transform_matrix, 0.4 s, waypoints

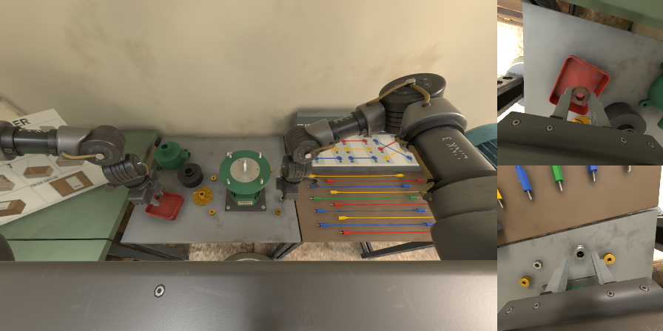R 409 -145 51, 0 0 -100, -100 0 0, 42. L 383 347 77, 0 0 -100, 100 0 0, 30. Base. Head 0 55. Camera 122 0 669, 57 0 -82, 0 -100 0
right matrix: 0.002 -1.000 0.001 0.409 -1.000 -0.002 0.000 -0.145 0.000 -0.001 -1.000 0.051; gripper: 0.042
left matrix: -0.005 1.000 0.001 0.383 1.000 0.005 -0.003 0.347 -0.003 0.001 -1.000 0.077; gripper: 0.030
base: 0.000 0.000 0.000
head: -0.001 0.960

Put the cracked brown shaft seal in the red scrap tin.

right matrix: 0.008 -1.000 0.001 0.409 -1.000 -0.008 0.001 -0.145 -0.001 -0.001 -1.000 0.040
left matrix: -0.004 1.000 0.001 0.382 1.000 0.004 -0.003 0.340 -0.003 0.001 -1.000 0.067; gripper: 0.025
base: 0.000 0.000 -0.001
head: 0.002 0.959
